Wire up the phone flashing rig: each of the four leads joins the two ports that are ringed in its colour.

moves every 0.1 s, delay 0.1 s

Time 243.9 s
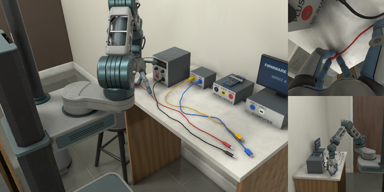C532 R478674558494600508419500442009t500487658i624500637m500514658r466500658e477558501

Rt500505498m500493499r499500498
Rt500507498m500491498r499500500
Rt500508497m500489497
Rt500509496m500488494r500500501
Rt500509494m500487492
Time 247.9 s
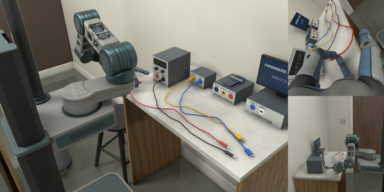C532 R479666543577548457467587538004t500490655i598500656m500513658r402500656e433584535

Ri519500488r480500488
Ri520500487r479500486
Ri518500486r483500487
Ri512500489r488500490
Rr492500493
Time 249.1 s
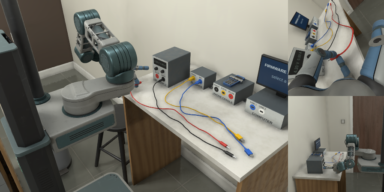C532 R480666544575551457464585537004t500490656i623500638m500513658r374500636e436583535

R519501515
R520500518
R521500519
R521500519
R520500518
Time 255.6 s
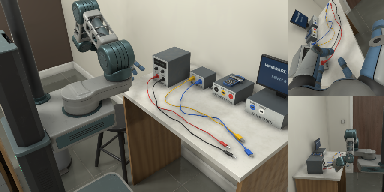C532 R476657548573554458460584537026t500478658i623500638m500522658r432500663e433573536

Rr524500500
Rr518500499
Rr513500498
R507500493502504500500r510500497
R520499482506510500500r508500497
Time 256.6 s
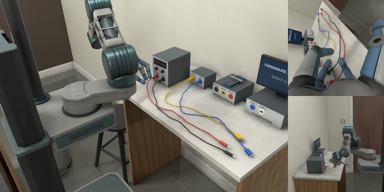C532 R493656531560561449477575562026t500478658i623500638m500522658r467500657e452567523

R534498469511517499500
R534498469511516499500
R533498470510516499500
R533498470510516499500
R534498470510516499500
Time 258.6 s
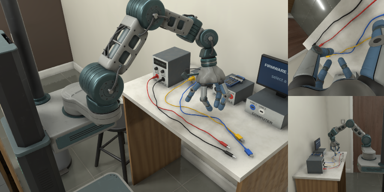C532 R563653467509595471575513565026t500478658i623500638m500522658r467500657e499559462

R533499468510516498500
R533498468510516498500
R533498469511516498500
R526499476509512499500
R512499487504506499500
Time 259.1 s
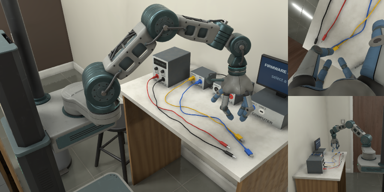C532 R579653451505599487590501543026t500478658i623500638m500522658r467500657e509564449

hold
hold
R500500500
R501504500
R501519502e503512499
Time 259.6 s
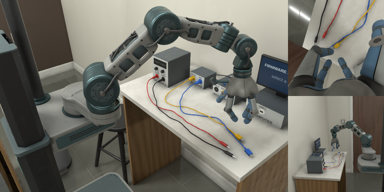C532 R580653451506599487591500542026t500478658i623500638m500522658r467500657e510565449

R501536502500501500500e508517500
R501540501e510517501
R501535501501501500500e509514500
R500526501e508513500
R500520500e506510500
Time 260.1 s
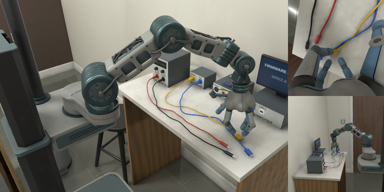C532 R580671451505599487591500540026t500478658i623500638m500522658r467500657e514573449

R501512500e504507500
R501507499
Rr501500501
hold
Rr502500501
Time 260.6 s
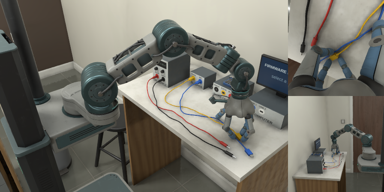C532 R581674451506599487591500540025t500478658i623500638m500522658r467500658e515575449

Rr502500501
hold
Rt500508500m500492500r501500500
Rr501500499
Rt500507500r501500498
Rm500495499r500500497
Rt500506498m500492498
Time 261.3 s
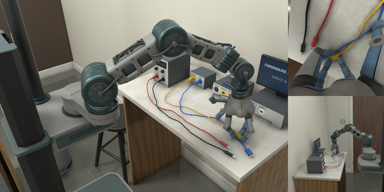C532 R581674451506599487591500541015t500484658i623500638m500517659r468500657e515575449

Rt500508497m500489497r499500498
Rt500510497m500487496r499500500
R499502500t500511495m500485494r500500502
Rt500512494m500484492
Rt500513492m500484491
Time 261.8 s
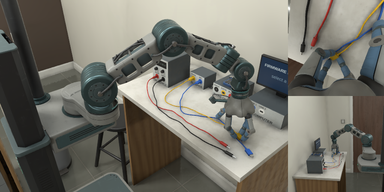C532 R581674451506599488591499541012t500485659i623500638m500516659r467500657e515575449

Rt500514491
Rt500514490m500485491
Rt500514490
Rt500505498i501500500m500487494r464500505
R500499500t500519490i499500502m500466478r413500485
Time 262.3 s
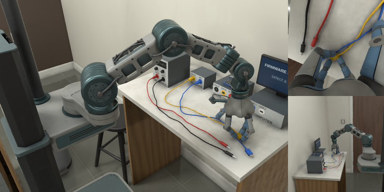C532 R581674451506599488591500541012t500487656i624500638m500517659r463500659e515575449

R500495500t500531478i496500504m500451457r424500488
R500488500t500536472i493500506m500447449r456500488
R499481500t500535472i493500506r494500497
R500475500t500534473i493500505r507500504
R500473500i493500505
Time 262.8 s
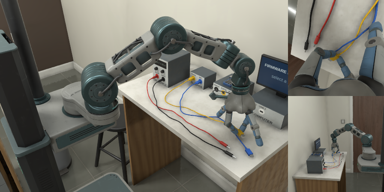C532 R581667451506599488591500541009t500487656i617500644m500516658r395500652e513571449

R500481500i493500505r506500503
Ri493500505r504500502
Ri493500505r503500502
Ri493500504r502500501
Ri493500504
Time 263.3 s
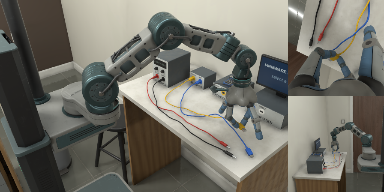C532 R581662451505599488591500541009t500487656i607500651m500516658r401500655e512569449

R499499504499496498500
R496499512499489495500i495500503r501500500
R494498518499484493500
R493497519499482493500
R494498518498482493500
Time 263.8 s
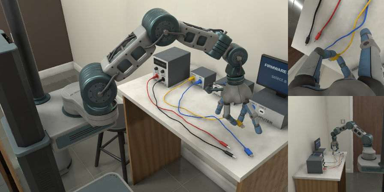C532 R579661457516598488581493558009t500487656i600500655m500516658r403500656e506565450

R493498518498482493500e481493502
R493498519499481493500e482496500
R493498518499482493500e483494500
R494498518499482493500
R494498519499482492500
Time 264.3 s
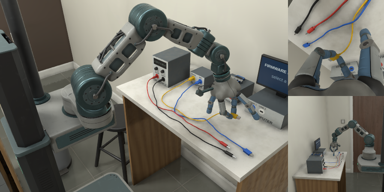C532 R576660467532594493556487582009t500487656i599500655m500516658r403500656e497561451

R494498518499482492500
R493498517499482493500
R494498518499482493500
R494498518499482494500
R494497520498481497500
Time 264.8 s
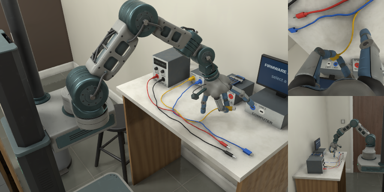C532 R573659477545589504524483596009t500487656i599500655m500516658r403500656e491558451

R493498522496481500500
R494498524496481502500
R493497525496481503500
R494497523495482504500
R494497524495482504500
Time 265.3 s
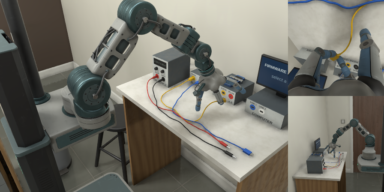C532 R570658489539591512490491599009t500487656i599500655m500516658r403500656e491557454

R494497524496481503500e504504506
R493497524496481503500
R493498523495481503500
R496501523495481503500
R500506519496482503500
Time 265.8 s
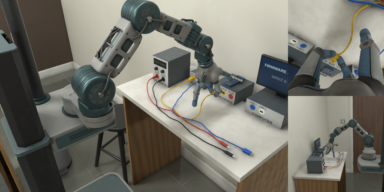C532 R566657502529594516457498590009t500487656i599500655m500516658r403500656e495559458

R505512514496482503500
R506513509497485502500
hold
hold
R500499499500500500500
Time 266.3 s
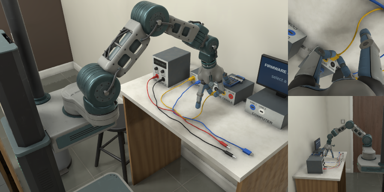C532 R568661506522596517440500580009t500487656i599500655m500516658r403500656e500563462

hold
hold
Rt500532477i508500494r492500496
Ri515500490r479500487
Ri518500488r478500486
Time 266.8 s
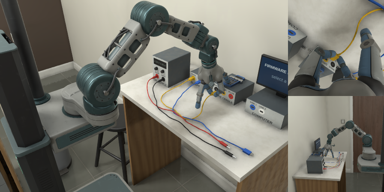C532 R568661506522596517439500580009t500487656i605500651m500516658r396500652e500563462

Ri520500485r479500485
Ri515500488r486500489
hold
hold
hold
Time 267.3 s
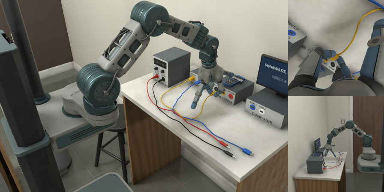C532 R568661506522596517439500580010t500487656i626500636m500515658r374500636e500563462

hold
R506509502504497503500
R511517505508494506500
R515516507507495505500
R515509509504497502500
R512503510
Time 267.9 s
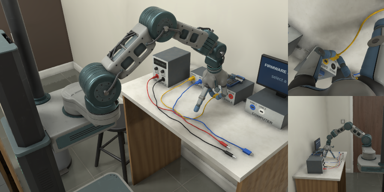C532 R572667508515595526435490575010t500487656i626500636m500515658r373500636e509569461

R510501507
R508500504
R505500504
hold
hold
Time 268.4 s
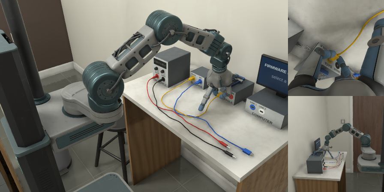C532 R576667511515595526435489575009t500487656i626500636m500515658r373500636e512571463

hold
R503500502
R505501504
R506500505
R506500505
R508499506
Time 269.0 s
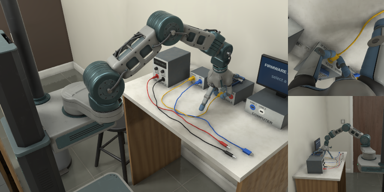C532 R577667512514595526435489575009t500487656i626500636m500516658r373500636e513572464

R509499506
R510498507501501499500e502507501
R510498508e503508502
Re502503502
hold
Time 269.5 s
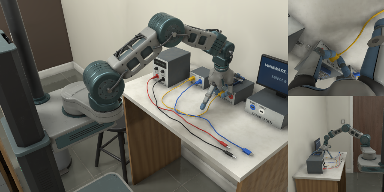C532 R578667513513596526435489575009t500487656i626500636m500516658r373500636e514573464

hold
hold
R505500503
R502500501
R500500500
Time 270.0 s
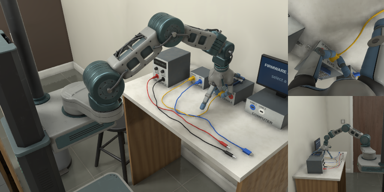C532 R578667513514595526435489575009t500487656i626500636m500516658r373500636e513573464

R499500499
R498500499
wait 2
R499500500t500525484m500456465
R500500501t500509495m500483491
Rt500499500m500501500
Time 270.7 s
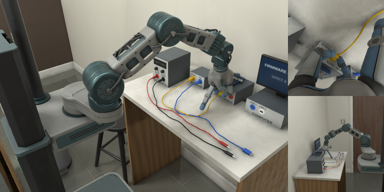C532 R578667513515595527435489575010t500487656i626500636m500516658r373500636e512572464

R500500502t500497500m500503500
Rt500495500m500505500
R500499501t500493500i499500501m500506499r501500501
R499494499t500493501m500504499r502500502
R497488496t500497501i498500502m500502499
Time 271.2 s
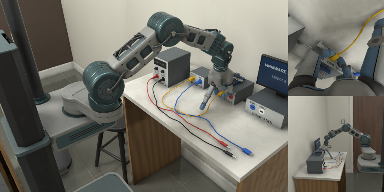C532 R578667513515595527435489575023t500480657i626500636m500522658r374500636e512572464

R493481493m500500499
R489477491r501500501
R484472488
R480472487
R486482491
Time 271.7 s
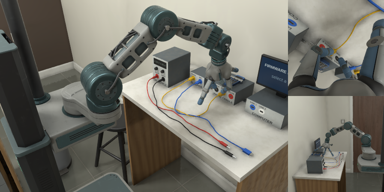C532 R572655509515595527435489575025t500478658i624500638m500522657r375500638e504563458

R495493497
hold
hold
hold
Rt500504500i502500498m500496500r507500506
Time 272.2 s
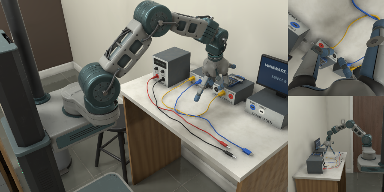C532 R570652507515595527435489575025t500478658i624500638m500522657r376500638e502561457

Rr518500514
Ri502500498r514500511
Rr522500514
Rr523500512
Rr523500511
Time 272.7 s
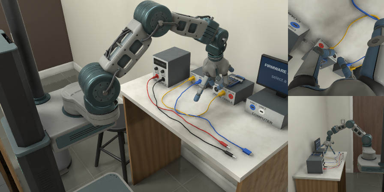C532 R570652507515595527435489575018t500482658i626500636m500518657r395500652e503561457

Rr524500509
Rr524500507
Rr524500505
Rr519500503
Rr514500501
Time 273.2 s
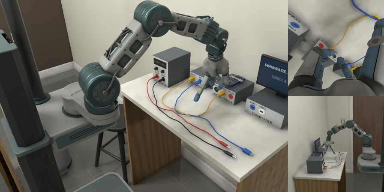C532 R570652507515595527435489575017t500482658i626500636m500518657r430500665e503561457

Rr511500500
Rr509500499
R499500494500504499500r509500499
R498501484501511498500r508500498
R496500476501517496500r508500498
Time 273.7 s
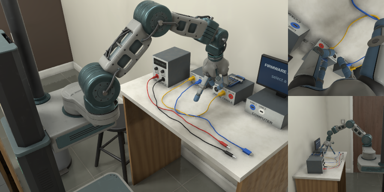C532 R570652505517595526438489578017t500482658i626500636m500518657r446500665e500560456

R496500474501519496500r508500498
R496500475501519496500r508500497
R497501475502519496500r508500497
R496500475501519496500r507500497e481494491
R496500475501520496500r507500497e483496493
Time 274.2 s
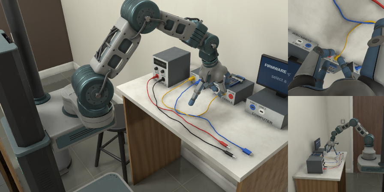C532 R568652492532593521468490594017t500482658i626500636m500518657r458500661e490556450

R496501475501520496500r506500497e484495495
R497501475501519496500e486495495
R497500475501519496500
R497500475501519497500
R497500475501519500500
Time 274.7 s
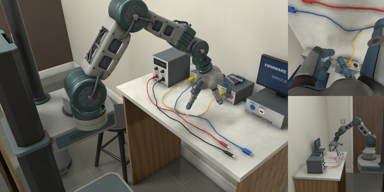C532 R567652478544589509502489599017t500482658i626500636m500518657r465500658e483553447

R498501475501518504500
R499501476501517507500
R499500476502517509500
R498500475502518509500
R498500475502518509500
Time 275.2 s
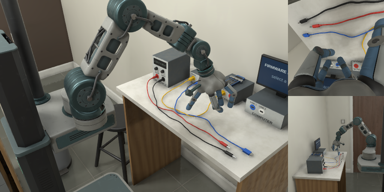C532 R565652465536593498535488593017t500482658i626500636m500518657r465500658e485553445

R499500476502517509500
R499501476502517510500
R498500475502517509500
R499500475502517509500
R498500475501517509500
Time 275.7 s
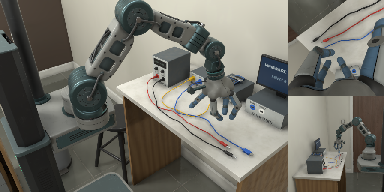C532 R564653451519598493564493576017t500482658i626500636m500518657r465500658e491555441

R499501475501518509500e512511491
R499500481501514507500e509510492
R499500490e505504496
R500500498
R500500501500500500500
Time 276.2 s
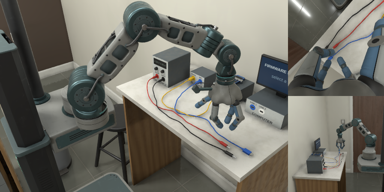C532 R563653442506600492580500560017t500482658i626500636m500518657r465500658e495558438

hold
hold
R500519500
R500537500
R501542500
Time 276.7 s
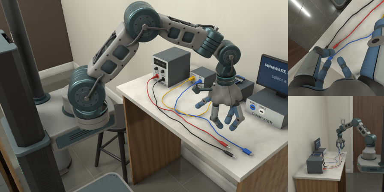C532 R563658442505600492580500560017t500482658i626500636m500518657r465500658e497560439

R501534501
R500525500
R500519500
R500513499
R500507499
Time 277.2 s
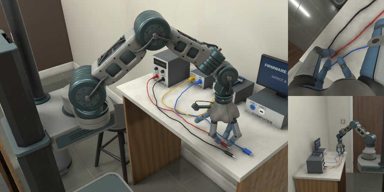C532 R563673442505600492580500560017t500482658i626500636m500518657r465500658e502566440

R500503499
R500501500r501500500
hold
Rr501500499
hold
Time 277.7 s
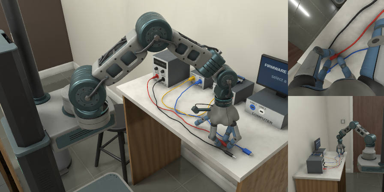C532 R563674442506600492580500560017t500482658i626500636m500518657r465500658e503566440

Rt500506500m500493500
hold
Rr499500501
Rt500504500m500496500
Rt500506499m500494499r498500502
